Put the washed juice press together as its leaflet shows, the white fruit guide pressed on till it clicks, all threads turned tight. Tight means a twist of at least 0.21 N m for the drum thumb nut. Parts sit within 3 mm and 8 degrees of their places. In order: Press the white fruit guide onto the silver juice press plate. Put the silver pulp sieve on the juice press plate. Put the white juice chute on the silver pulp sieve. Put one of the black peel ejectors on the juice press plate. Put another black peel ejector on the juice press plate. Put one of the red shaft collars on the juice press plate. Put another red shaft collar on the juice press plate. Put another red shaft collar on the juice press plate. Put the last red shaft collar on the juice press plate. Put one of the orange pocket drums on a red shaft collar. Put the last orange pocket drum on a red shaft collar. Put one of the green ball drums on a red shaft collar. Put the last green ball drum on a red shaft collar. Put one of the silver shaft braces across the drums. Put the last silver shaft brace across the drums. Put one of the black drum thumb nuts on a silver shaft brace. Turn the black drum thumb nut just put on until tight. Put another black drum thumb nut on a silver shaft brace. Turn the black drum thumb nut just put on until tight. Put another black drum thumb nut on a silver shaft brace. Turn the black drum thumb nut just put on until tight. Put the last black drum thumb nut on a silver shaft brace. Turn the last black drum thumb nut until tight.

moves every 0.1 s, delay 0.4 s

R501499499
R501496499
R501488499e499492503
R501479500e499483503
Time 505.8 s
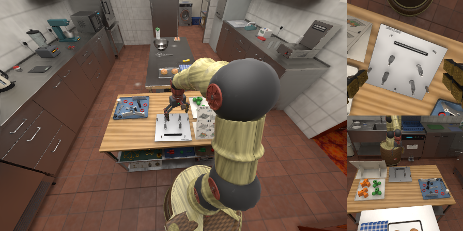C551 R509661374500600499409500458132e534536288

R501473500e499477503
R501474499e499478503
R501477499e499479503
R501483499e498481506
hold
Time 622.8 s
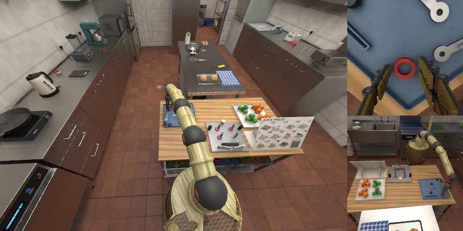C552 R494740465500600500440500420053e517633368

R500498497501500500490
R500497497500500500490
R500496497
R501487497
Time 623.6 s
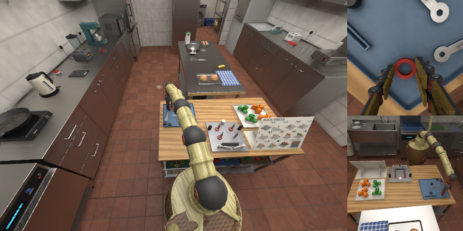C552 R494739465500600499440500420040e517634368

R500465497
R500465498
R501465497
R505465495
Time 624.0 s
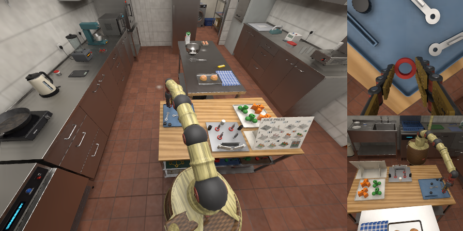C552 R494727465500600500440500420040e517625367

R511466491
R523473484
R533481477
R542488472
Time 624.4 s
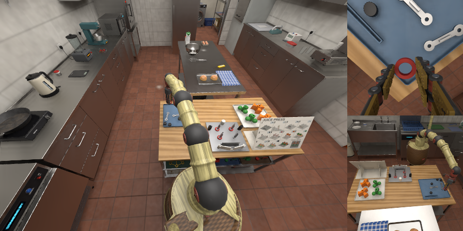C552 R494714465500600500440500420040e517616365

R545492470
R548495469499501500500
R548497468
R549497468
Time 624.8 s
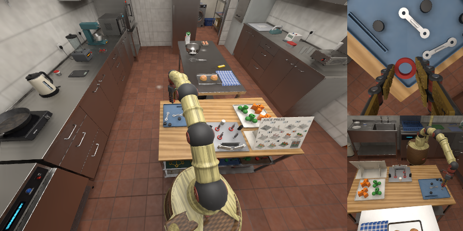C552 R504705458500600500440500420040e522601361

R549497468
R549497468
R549497467
R549496468
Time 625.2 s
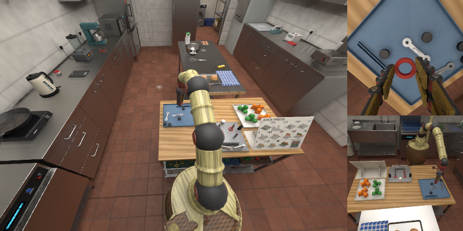C552 R523704447499600500439500421040e531586354

R549497467
R548497468
R548498467
R548496468499501499500
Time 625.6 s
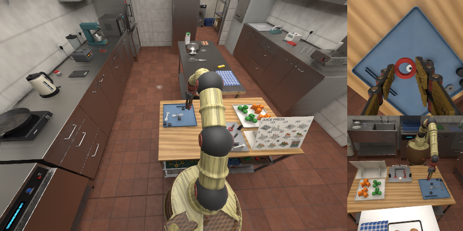C552 R542703434499600500439499421040e541576347

R549497467
R549496468
R549497468
R549497468
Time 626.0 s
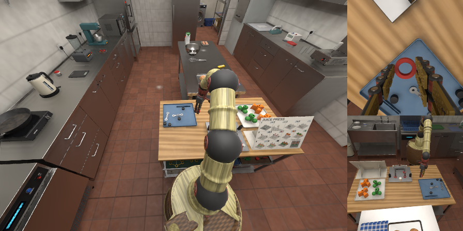C552 R562703422499600500439499421040e550570340

R548498467
R548497468500501499500
R549497468
R549496468
